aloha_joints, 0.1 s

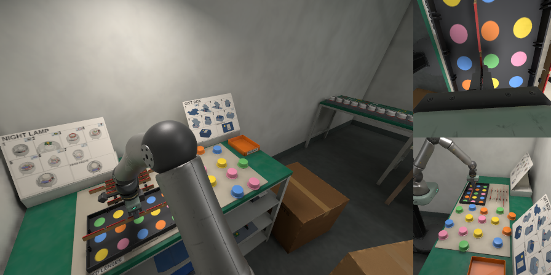R joints -5 30 11 106 -5 43 -72, 524 130 78, 0 4 -100, 100 0 0, 2. Torso joints 473. Base. Camera 9 103 708, 73 -45 -52, -52 -85 0
[-0.094, 0.527, 0.191, 1.854, -0.081, 0.758, -1.251, 0.02, 0.473, 0.000, 0.000, 0.000]

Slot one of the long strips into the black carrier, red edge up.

[-0.097, 0.513, 0.193, 1.891, -0.080, 0.738, -1.245, 0.00, 0.473, 0.000, 0.000, 0.000]
